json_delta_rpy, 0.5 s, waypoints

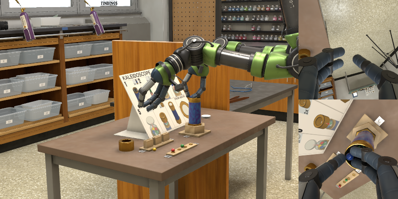R 591 -86 173, 20 21 -96, -66 -70 -29, 7, tips 0 -13 146, 12 12 146, -12 12 146. L 409 423 238, 47 29 -84, -2 95 31, 14, tips 0 17 145, 12 -14 147, -12 -15 147. Base. Camera -581 1553 540, 64 -74 -19, -76 -65 -2

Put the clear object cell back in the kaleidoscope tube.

{"right": {"position": {"x": 0.0, "y": 0.1, "z": -0.5}, "grip": 0.00, "thumb": {"thumb_x": 0.0, "thumb_y": 8.5, "thumb_z": -2.7}, "index": {"index_x": 0.0, "index_y": -5.1, "index_z": -0.6}, "middle": {"middle_x": 0.0, "middle_y": -6.0, "middle_z": -1.5}}, "left": {"position": {"x": 0.2, "y": -0.1, "z": 0.0}, "thumb": {"thumb_x": 0.0, "thumb_y": -0.6, "thumb_z": -0.8}, "index": {"index_x": 0.0, "index_y": -0.1, "index_z": -0.1}, "middle": {"middle_x": 0.0, "middle_y": -0.1, "middle_z": 0.0}}, "base": {"forward": 0.1, "left": 0.3, "turn_left": 0.0}}
